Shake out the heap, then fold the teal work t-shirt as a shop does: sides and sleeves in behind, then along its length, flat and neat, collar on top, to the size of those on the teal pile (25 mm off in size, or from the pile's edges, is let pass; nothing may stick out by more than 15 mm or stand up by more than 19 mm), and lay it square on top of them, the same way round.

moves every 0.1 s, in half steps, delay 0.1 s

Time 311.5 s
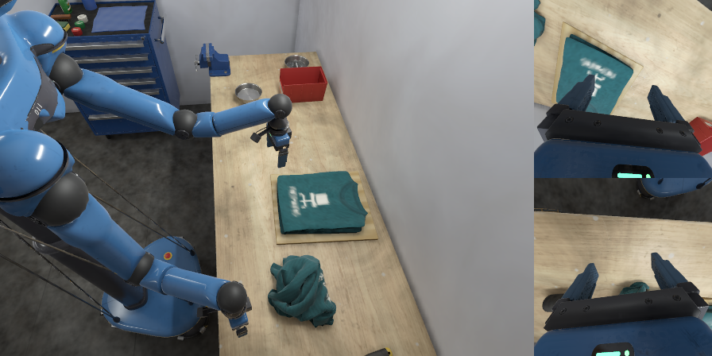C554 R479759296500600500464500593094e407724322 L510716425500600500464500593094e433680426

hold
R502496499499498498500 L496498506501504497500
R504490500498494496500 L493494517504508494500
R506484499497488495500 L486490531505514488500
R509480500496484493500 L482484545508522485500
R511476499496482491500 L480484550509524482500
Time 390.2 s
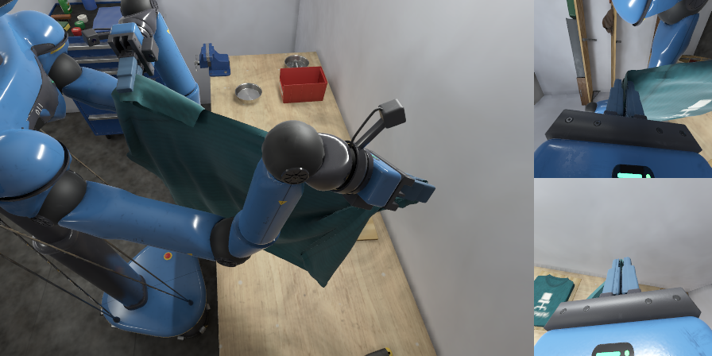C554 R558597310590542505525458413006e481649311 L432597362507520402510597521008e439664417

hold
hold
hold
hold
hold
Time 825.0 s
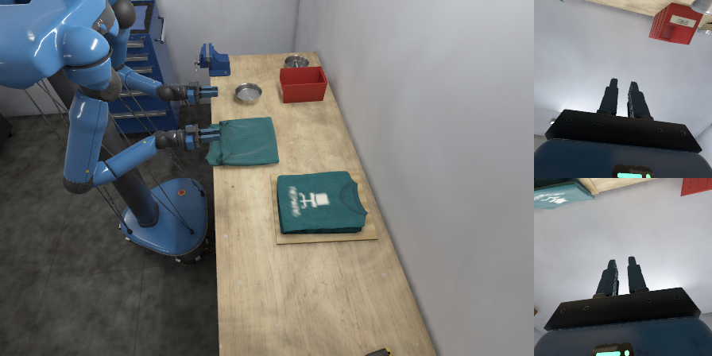C554 R454727462599500516484500599021e337721398 L446727529600500509491500600021e318723565

R497498499 L497498499
R507504501496500506500 L507504501502500508500
R519508502494500514503 L518508505503500516503
R529510504491500522500 L528510507504498522500
R534514506489500528505 L532512507505498529504
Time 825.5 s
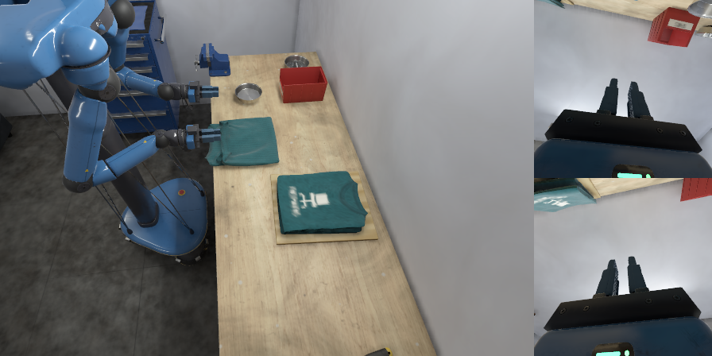C554 R455727462599505516484502599021e337722400 L447728530599506509491498600021e318724563

R535514508488500530500 L530514507505500533500
R532514507486500531500 L529514506505500533500
R530516507484498532500 L529516504505500533500
R530516507484498532503 L529516504506500535504
R528516507484494530500 L528516502508504534500
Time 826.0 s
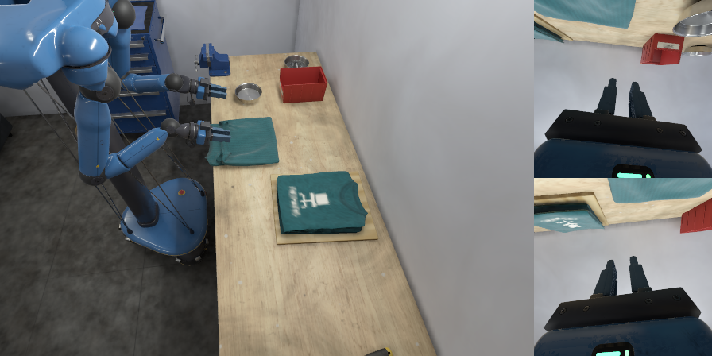C554 R464731463593533513483509598026e344729413 L455731531594534511492491599025e328731552

R528516507483490528500 L528514502510508531500
R525514506481488525500 L526514503514512529500
R525512506478486524500 L525514501513516527500
R524514504477484522500 L523514502513516527500
R524514504479484521503 L523514502516516528503
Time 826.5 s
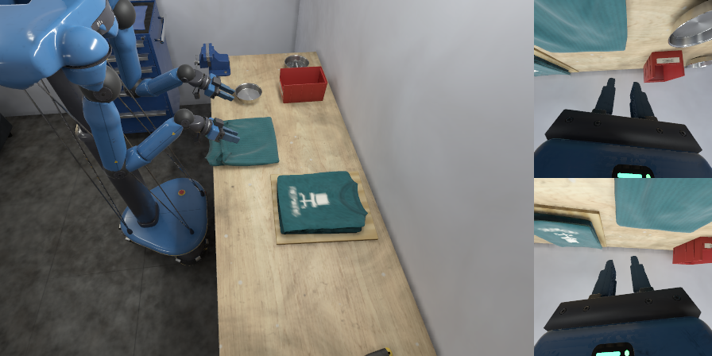C554 R472736465580558513470520593029e360736426 L463736532581558508505480598029e345736544

R521512503480484523500 L523512502515516526500
R521512503480484523504 L522512500515516526500
R520514504479484521500 L519512502515516526500
R517512503479484521500 L517512503515516526500
R513512500479482521500 L514512502514518524500
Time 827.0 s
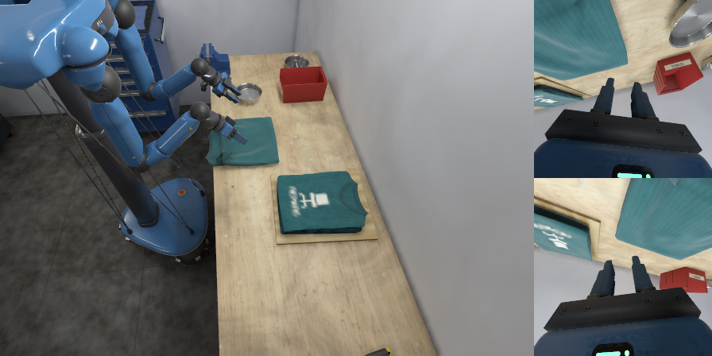C554 R478739466564576511451530582033e377737434 L469739532565576506526470592032e364737540

R512512501480480519500 L512512501513520522500
R511512504483476515500 L510512502512524521503
R511512504485474514503 L510512502511526519500
R510512502485474514500 L509512500511526517500
R508512503486472513500 L509512500511528517500
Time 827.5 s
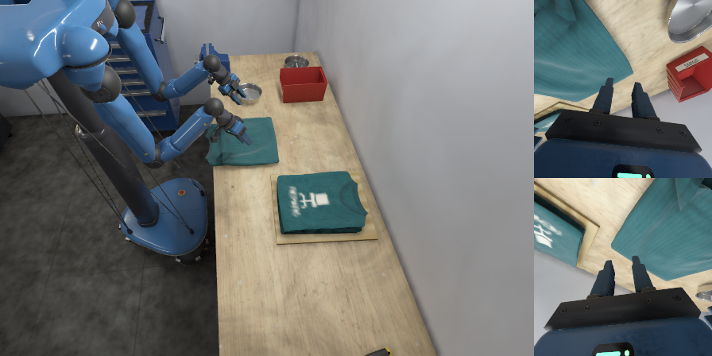C554 R482743467549587508430533563033e390736439 L472743533549587505551467579035e377736538

R507512501486472513500 L510514502511528517500
R507514501485472514500 L508514503511528517500
R505514502484472512500 L507512501510528515500
R505512502486474511500 L504512500510526515503
R505510502486474513500 L503512501512526516500
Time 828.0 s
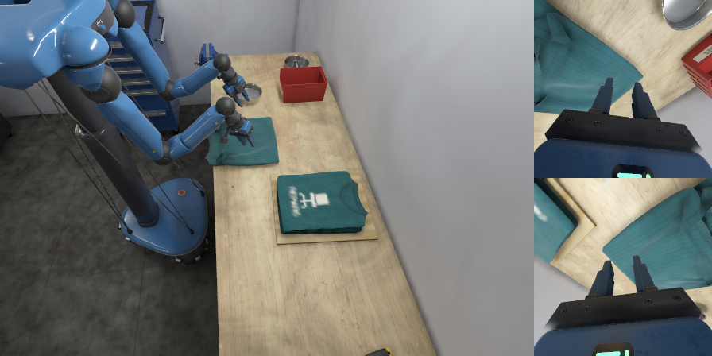C554 R484747467535593507412530537036e399734441 L475747533536593502575470559035e386733538

R504510500486472513503 L504510500511528514500
R504510500490470512500 L504510500507530514500
R504510503492468511500 L504508500506532513500
R504508503491468509500 L504508500505532511500
R503508501491470509500 L504508498505530511500
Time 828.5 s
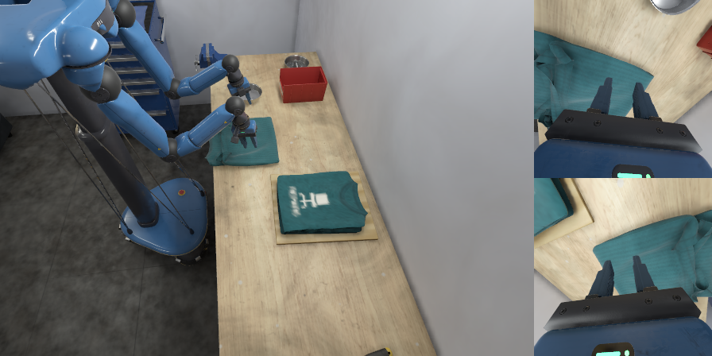C554 R485750468522598504402521505039e406731444 L476750533522598502593478530038e394731538

R503506501493476508500 L502508499505524511500
R501504502496482506500 L502504499504518507500
R498502501497490504500 L500500500502510504500
hold
hold
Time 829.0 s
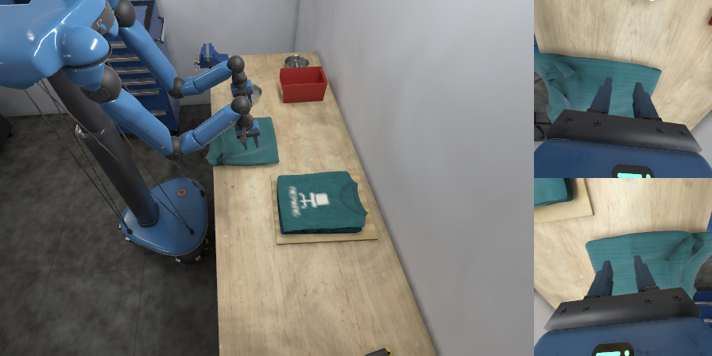C554 R486752468515599502402516487039e409730445 L477752533515599502598484513038e397730537

hold
L500500500
R502500499
R504500498 L503500501
hold
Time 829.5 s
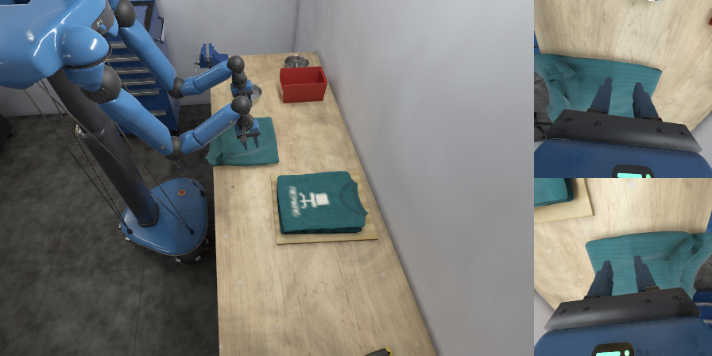C554 R486752468516599502402516487039e409730445 L477752533516599502598484513038e397730537

R500498500
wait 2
R489506505501500497495 L490506494499500498496
R479514512501500497484 L482514486501500497485
R468524516501500497500 L472522480500500496500
R460530519502500495474 L466530476499500494479
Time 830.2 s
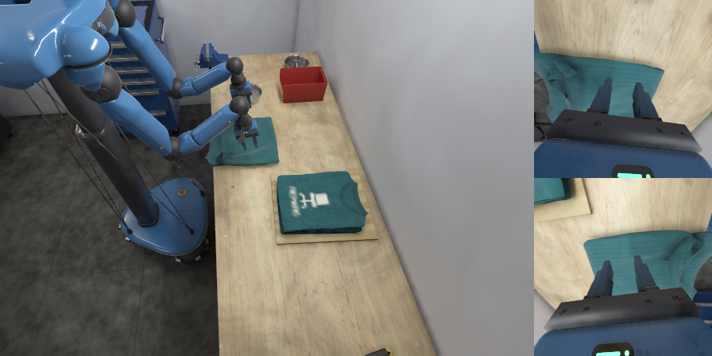C554 R484753469517599502402517487039e406731444 L475753532516599502598483513034e394731537

R459536520501500493500 L464536477501500493500
R460538519501500493483 L467538478502500495495
R463540516500500496500 L469540477500500496500
R468542511500500496500 L472542480500500496500
R476538510 L479536484500500496500
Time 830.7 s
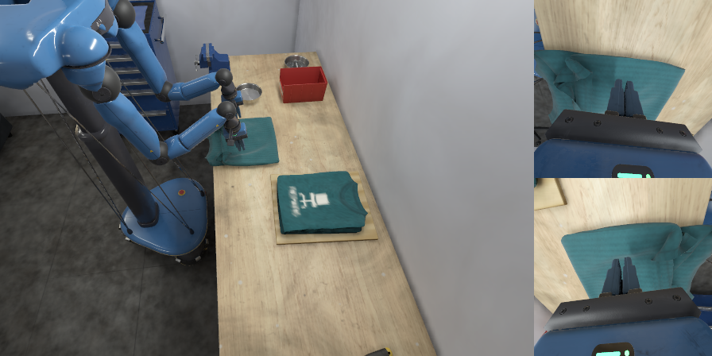C554 R473763474522598503403522487008e393735441 L466763526522598503597478513007e380735537

R483528506501500497500 L486528489500500496500
R490514503 L493514495
R497504499502500499503 L497504499500500500504
R500498500500500500503 L500500500500500500504
R500498500500500500503 L500500500500500500504
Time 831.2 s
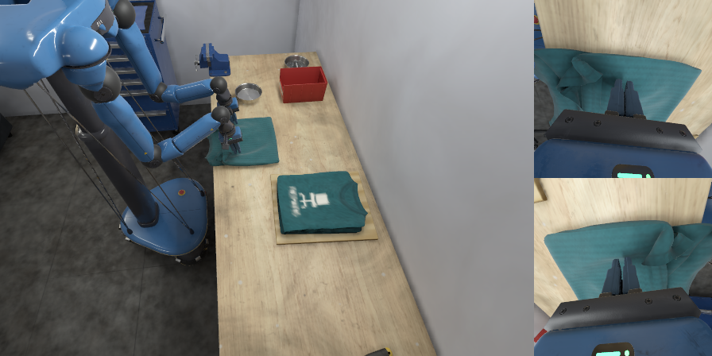C554 R469769475524597504404524487008e387737439 L463769523524597503596475513007e374736537

R500500500500500500503 L500500500500500500504
R500500500500500500496 L498498501500500500497
hold
L500500500
hold
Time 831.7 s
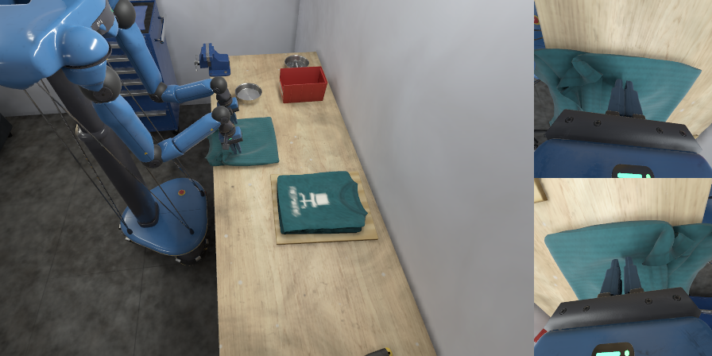C554 R469769475524597503404524487011e387736439 L463769523524597503596475513005e374736537

hold
hold
hold
R497494499504502500504 L496492502497494499504
R493488499509506500508 L494484501496486495507
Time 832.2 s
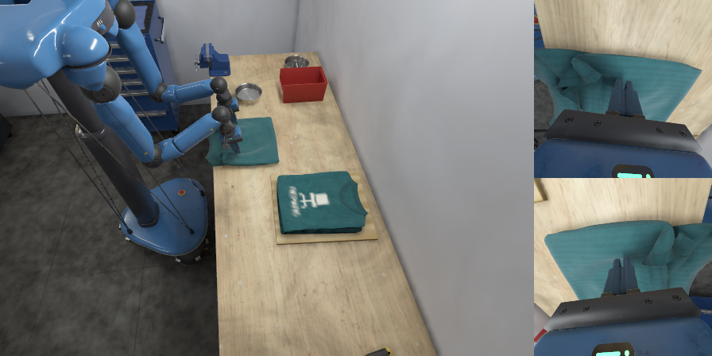C554 R469769475524597504404524488005e387737439 L463769523525597503596475515005e374736537

R490482498512508501500 L492478502494478492500
R488476497516510501513 L490472503493474490505
R488476497519512502500 L488472503492472488500
R488480499519512502505 L488476503492470488506
R488486499518512500500 L488482503491470491500
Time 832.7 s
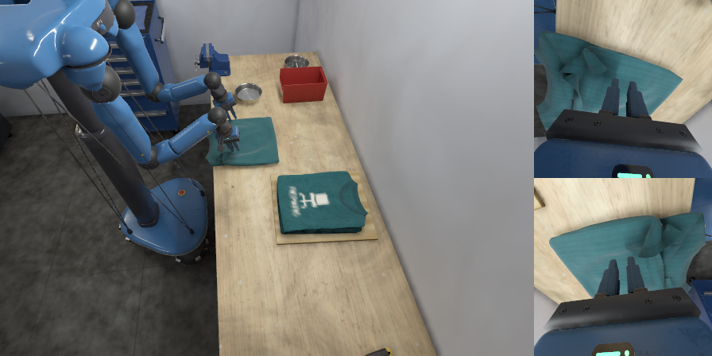C554 R467764475524596515403524500023e384737437 L460763524532595503588469537023e370737538

R488490499518512500500 L488488503491470491500
R488494499517512503500 L490494503487474491500
R489498501516510506504 L489498501480478492504
R489500501516510506500 L491500500477478494500
R489500501518510505500 L491500500477478494500
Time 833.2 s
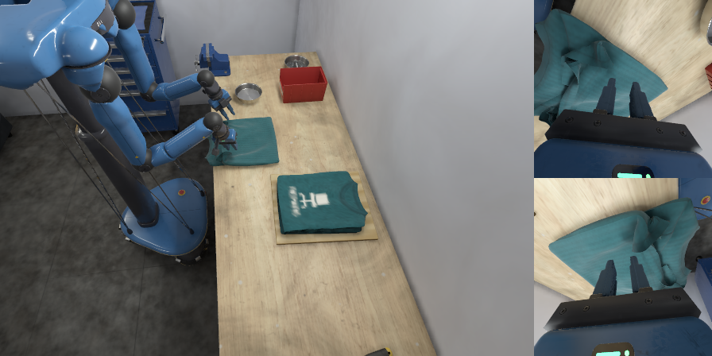C554 R463762475524593528403521514027e380737435 L457760525539592499573469562027e363737540

R489502501519510506500 L491502500476478492500
R491502500517510507504 L491502500476480492503
R491502500516510506500 L491502500477480494500
R490502503518510505500 L491502500477478494500
R492504502518510505500 L491504500476478492500
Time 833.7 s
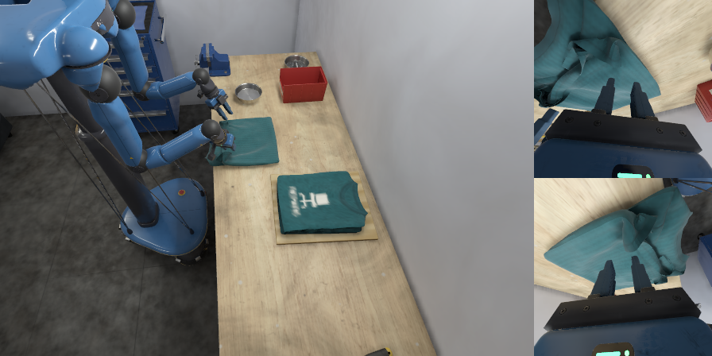C554 R461762475522588541404512527031e375737433 L455761525547588488556482581030e354737541

R491506500516510506504 L493504499476480492504
R491506500516510506500 L494504501477480494500
R493506499518510505500 L492506502478480491500
R493514499519510502500 L492512502480480487500
R496520500519508498500 L494518501484482486500
